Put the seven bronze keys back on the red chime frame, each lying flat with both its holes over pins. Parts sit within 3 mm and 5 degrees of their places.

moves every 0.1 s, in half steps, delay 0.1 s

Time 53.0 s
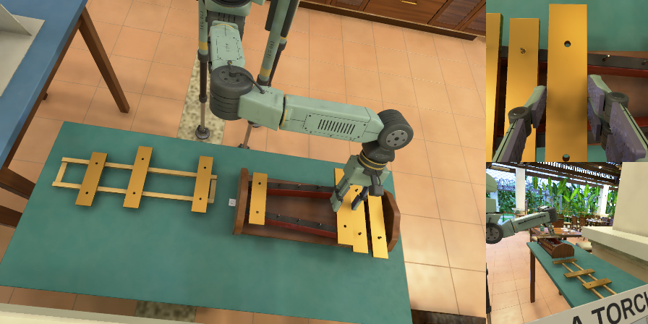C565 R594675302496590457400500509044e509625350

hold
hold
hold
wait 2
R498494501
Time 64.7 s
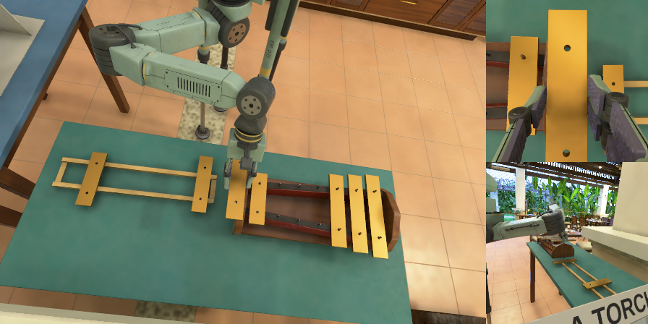C565 R521670314496591460400499508044e440630377

R612496483
R611496481
R611494481
R612494483
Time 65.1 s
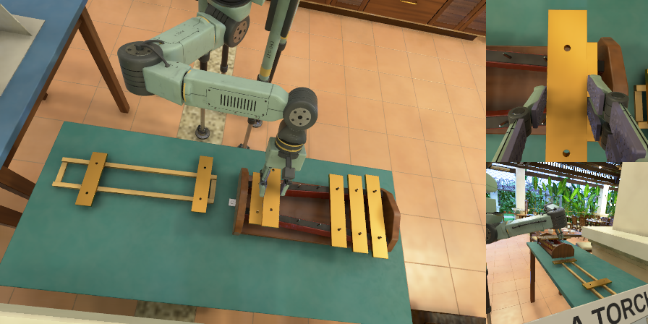C565 R544670309496591460400500509044e459627363

R610496484
R605500485
R603506484
R583514487499502498500
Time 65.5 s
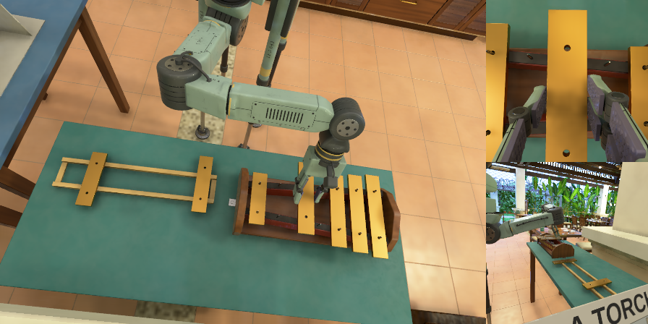C565 R570671305496592460400500509044e485625352

R562522490
R534524494
R514518496
R503508501
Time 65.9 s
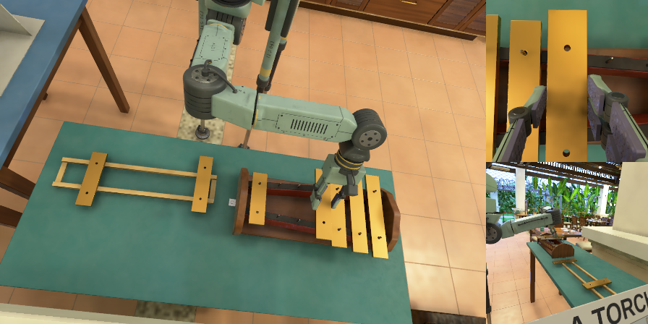C565 R579676303496591460400500510044e494627350

R499500503
hold
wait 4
R500494500
hold
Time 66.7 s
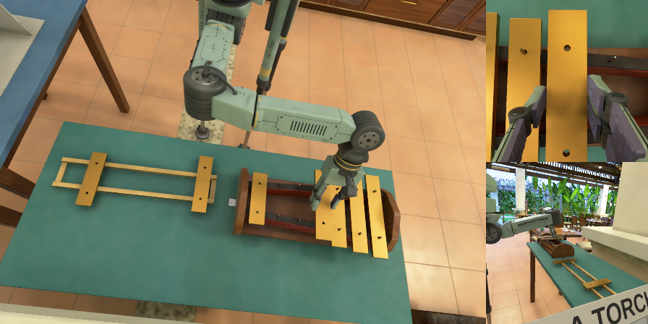C565 R579677303497591460400501510044e494628350

hold
R499494503498500501500
hold
R499498503
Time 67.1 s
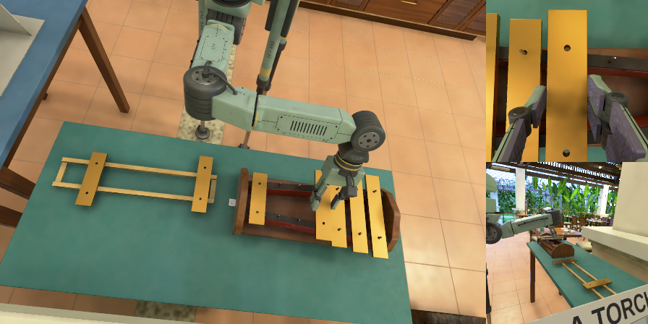C565 R579677303496591459400500510044e494627350

R501502502
R501506502
R501506502
R498506501
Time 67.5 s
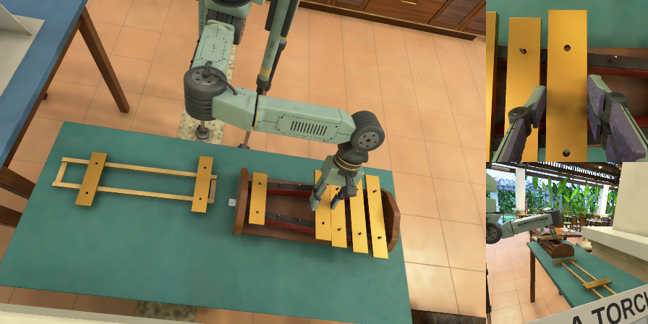C565 R579678303496591459400500510044e494628350

R498506501
R500506500
R501506502
R501506502
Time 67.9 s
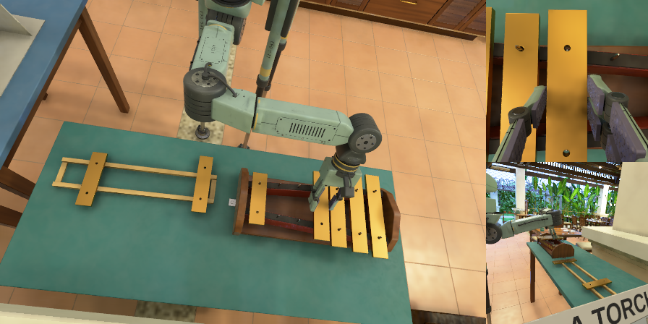C565 R579680303496591459400500510044e494629349

R498506501
R498506501
R501506502
R501506502
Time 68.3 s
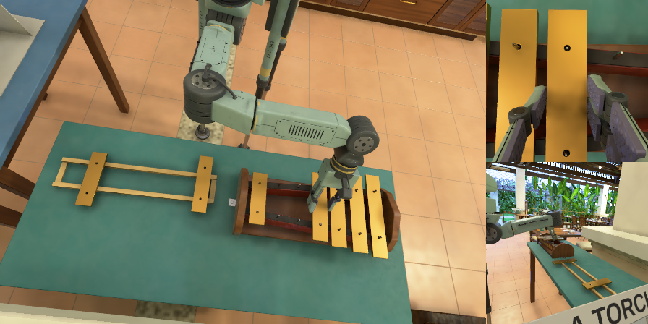C565 R579682303496591459400500510044e494630349

R501506502
R498504501
R498504501e496512498
R498502501e496512498
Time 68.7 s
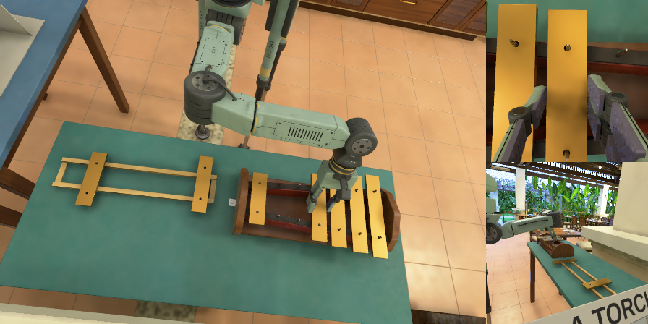C565 R579684303496591459400500510044e494631349

R501500502e497506499
R501498502
hold
hold
R500502500502500499510
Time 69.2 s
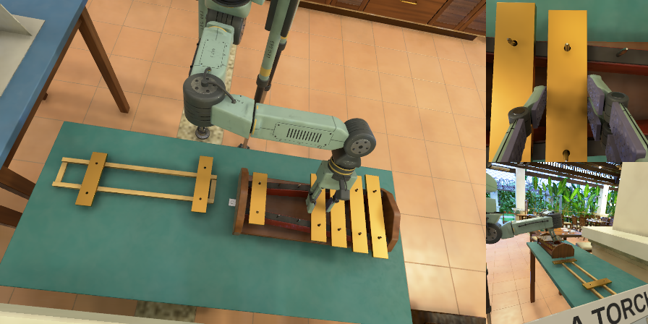C565 R579685303496591459400500510044e493633349

R500502500502500499505
hold
hold
R500496500
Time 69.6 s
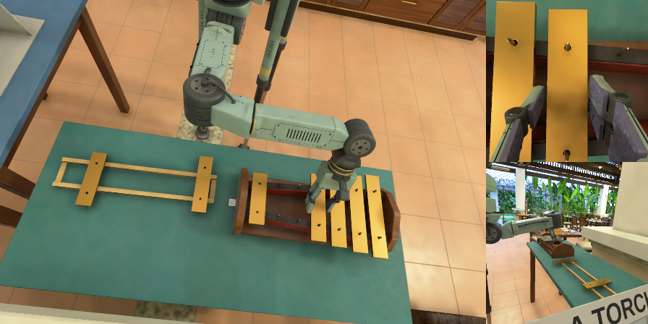C565 R579685303497591460400501510049e493633349

R500480500
R497462502
R488446503
R469440507500500500505
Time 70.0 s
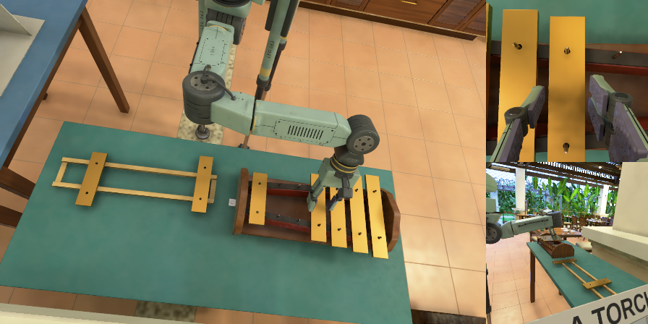C565 R579680304497591460400501510049e493631349

R440450513
R415464519
R396480522
R393492524501498502500
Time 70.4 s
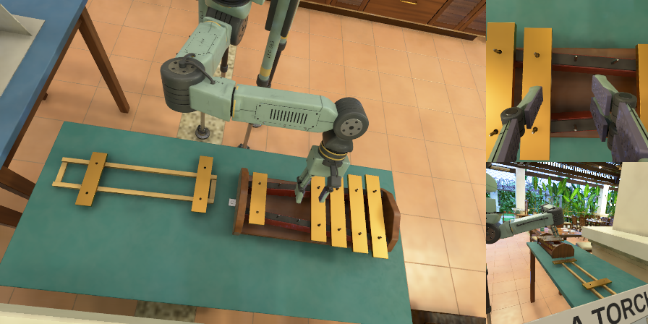C565 R565670307497591459400501510054e482626353

R390498523
R386500525
R389500526
R388502524
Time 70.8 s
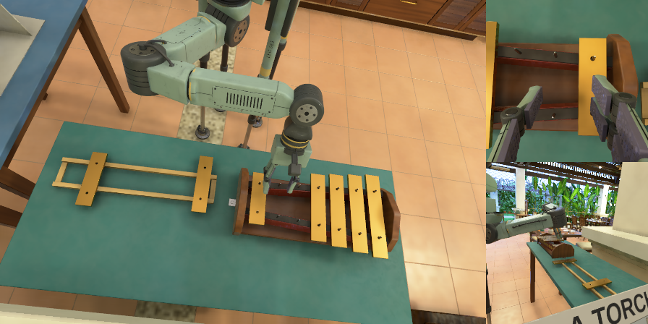C565 R542669312497591459400501508054e461626362

R390502523503498501500e410524564
R393502524
R389504526
R391508525
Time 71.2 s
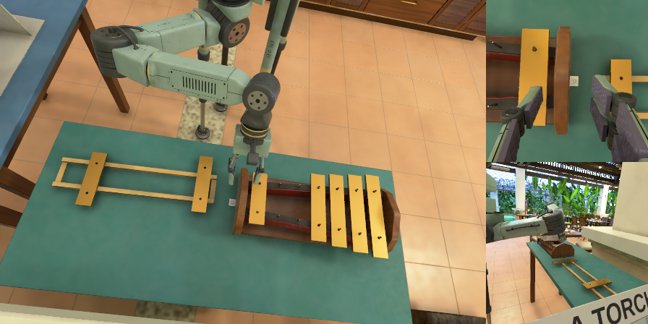C565 R519670318498592460400501507054e441630376

R396518522501500502500
R408534519
R428554516
R453566512e473552540
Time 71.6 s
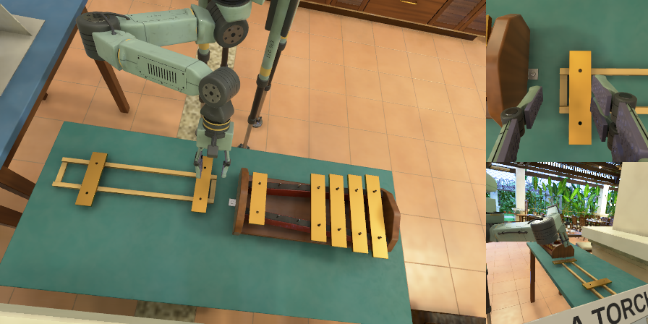C565 R498675322497592460400500507054e427636394

R478568506e485544521
R491562501e492536510
R498544501e496518505
R500528500e500510500
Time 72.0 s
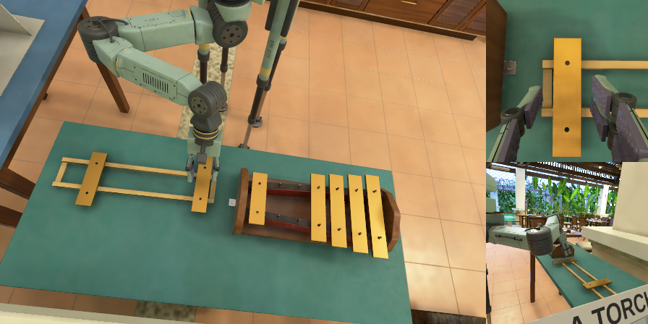C565 R494688324497592460400500507054e423646400

R500510500500498500500e502508499
Re502506499
R500500500
hold
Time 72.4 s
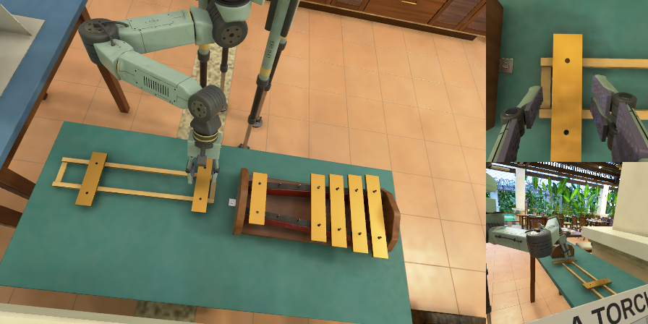C565 R494691324497592460400500506054e423648400

R500504500
R500514500
R500528500
R500538500
R500540500
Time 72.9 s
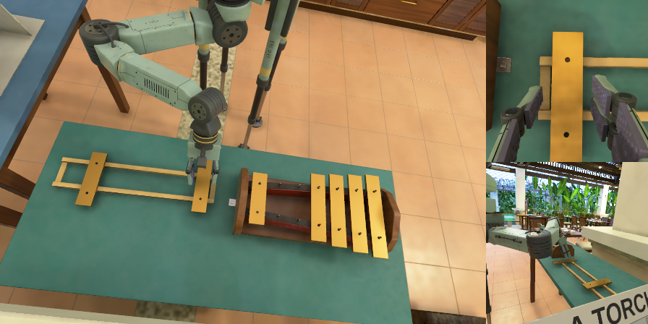C565 R494694323497592460400500506054e422649400

R500536500
R500528500
R500520500
R500512500
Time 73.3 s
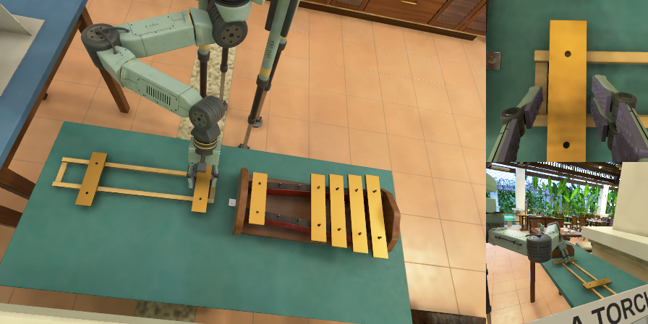C565 R494701323497592460400500506054e422653401

R500506500
hold
hold
R500500500500502500480
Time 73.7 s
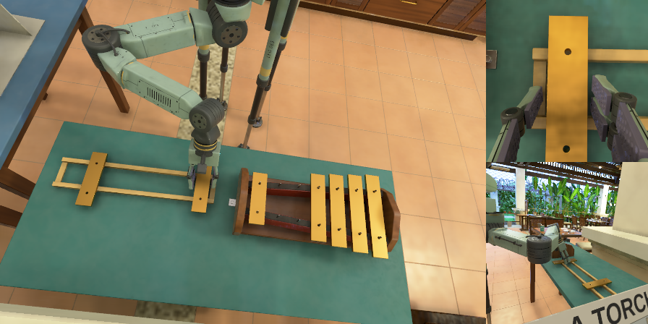C565 R494703323497592460400500506054e422654401

hold
hold
hold
hold
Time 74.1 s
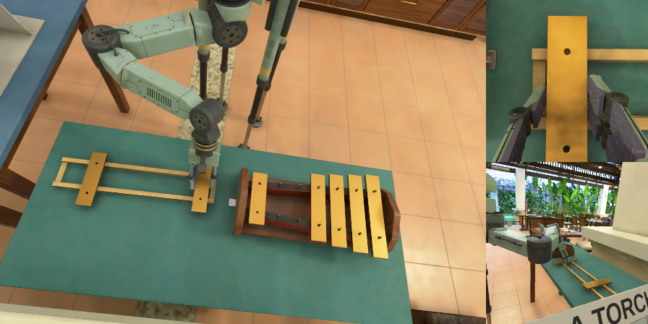C565 R494703323497592460400500507044e422654401

hold
hold
hold
R500484500
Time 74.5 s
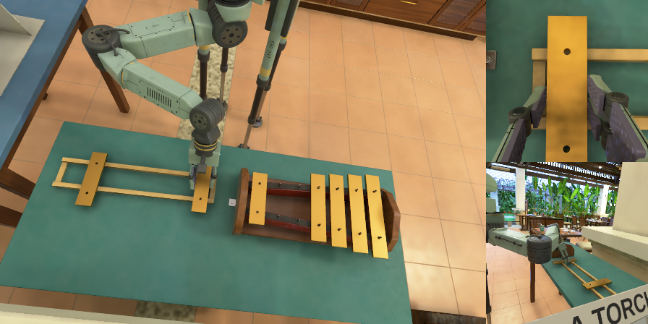C565 R494703323497592460400500507044e422654401

R500464500
R500432500
R501404502500500500500
R509392499
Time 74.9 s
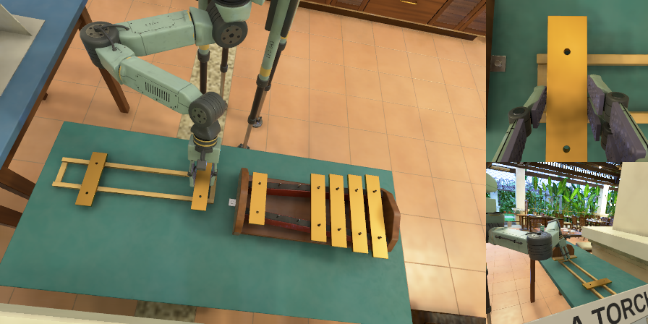C565 R494694323497592461400500507044e422650400

R518400496
R538412489
R559430485
R582452480
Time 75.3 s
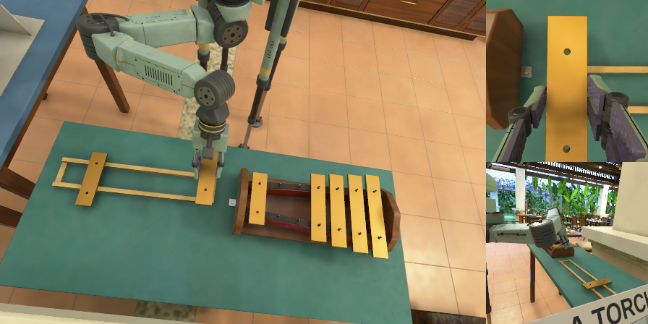C565 R499675322497592461400500507044e426639395

R598470475498502501500
R607484472
R608492474e577480420
R608496474499500498500
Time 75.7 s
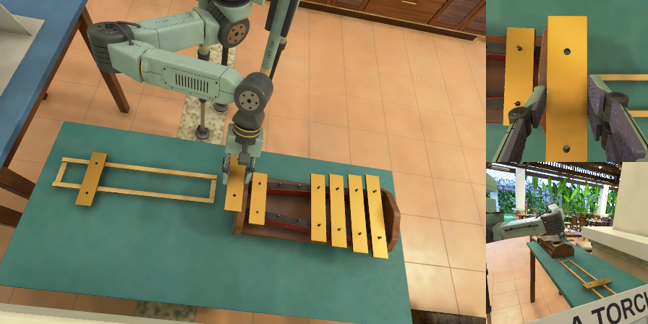C565 R520670316496592461400499509044e439630379

R606498475
R606496475
R608496474
R604502474497502499500
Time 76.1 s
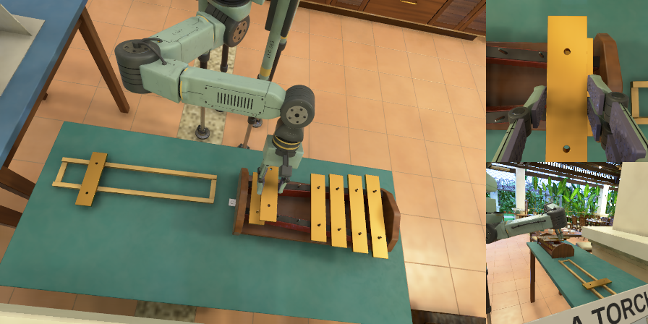C565 R543670311496592461400500509044e457626364

R594508477
R576516482
R559522485
R534522491
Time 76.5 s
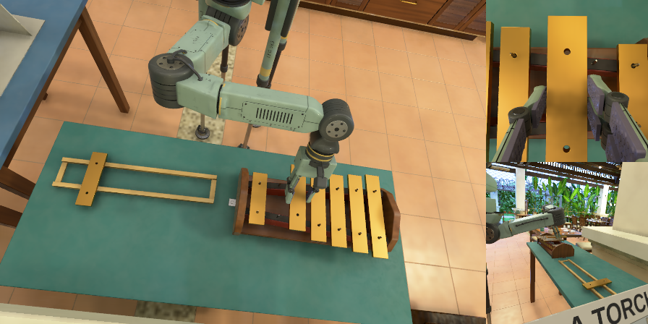C565 R561673306496592461400500510044e476625355

R517520497
hold
R498502501
hold
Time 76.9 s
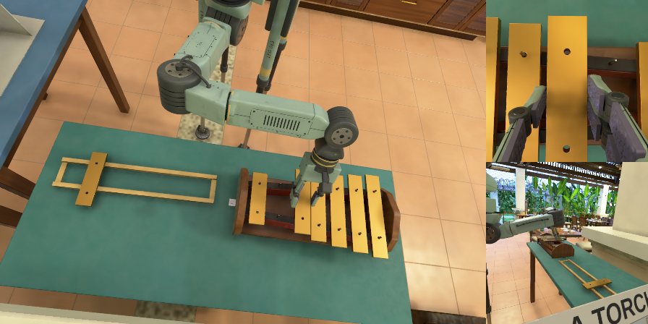C565 R565677305496592460400500510044e480627353

hold
hold
R498500501
R498504501
R499506503
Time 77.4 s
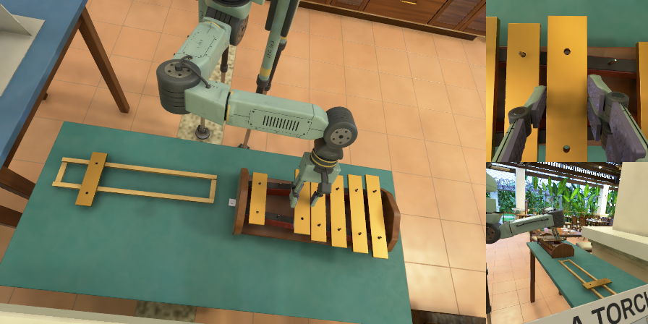C565 R564677305496592460400500510044e480628353

R501506502
R501506502e502512496
R501506502e502512496
R501506502e499508498
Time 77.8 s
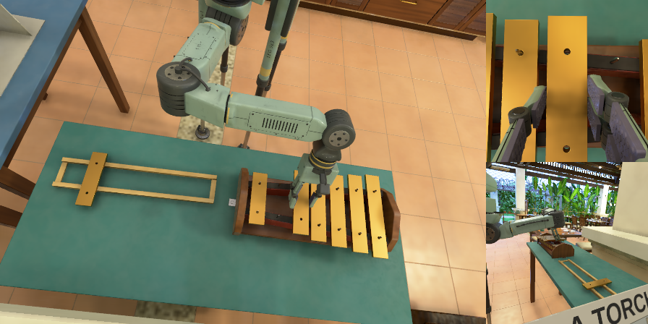C565 R564680305496592460400500510044e479629352

R500506500e502504499
R498506501e502504499
R498506501e496504500
R499506503e496502500
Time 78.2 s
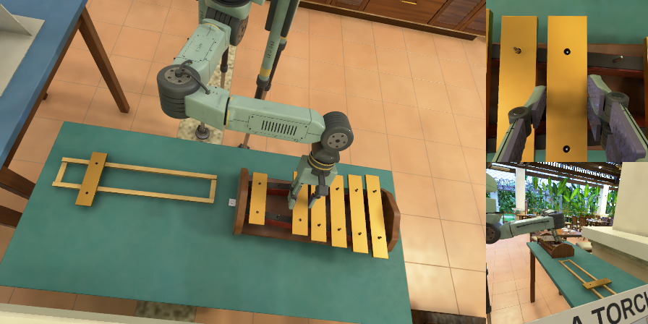C565 R564682305496592460400500510044e479631352

R501508502e502502499
R501508502e502504499
R500506500e502504499
R500504500e502502499
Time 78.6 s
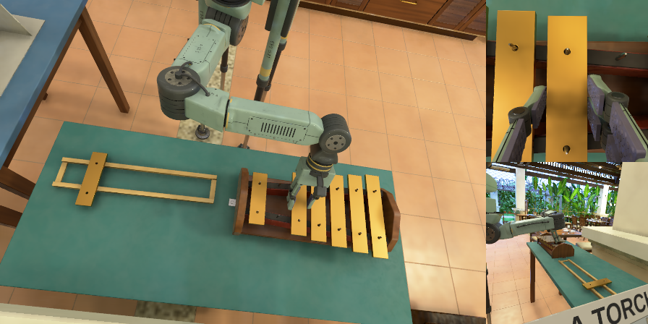C565 R564685305496592460400500510044e479632352

R500502500
R499500503
hold
hold
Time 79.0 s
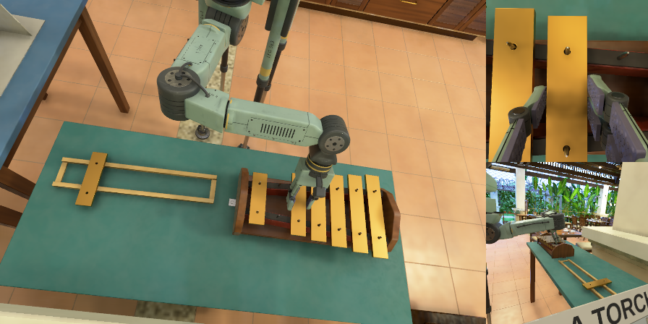C565 R564685305496592460400500510044e479633352

R500498500
R500502500500500500510
R500502500500500500505
hold
R500500500
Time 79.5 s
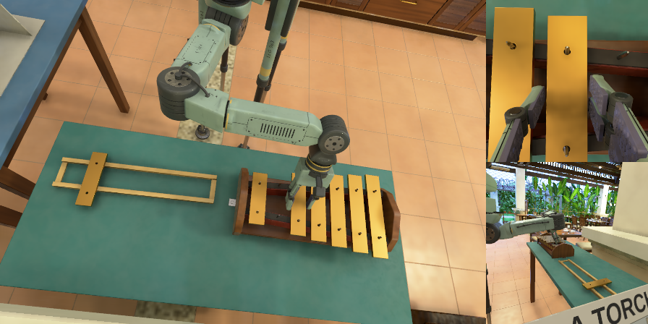C565 R564685305496592460400500510049e479633352

hold
R500486500
R500470500
R491452501
R478440502500500500505
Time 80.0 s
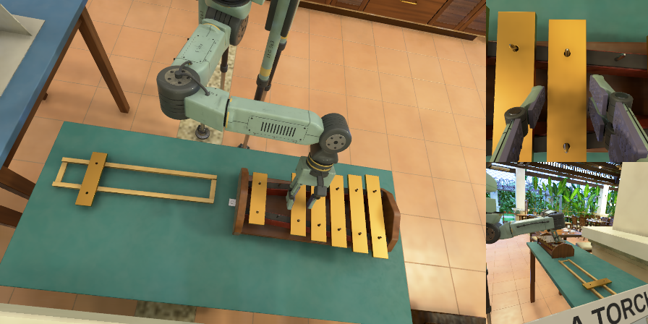C565 R564682305496592460400500510049e479631352

R451444504
R424458509
R401474511
R392486512
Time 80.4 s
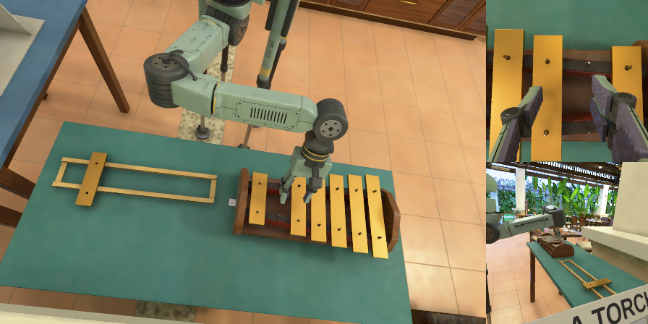C565 R554671306496592460400500510054e471626356

R388496512
R386500513
R389500514
R391500513e419526564
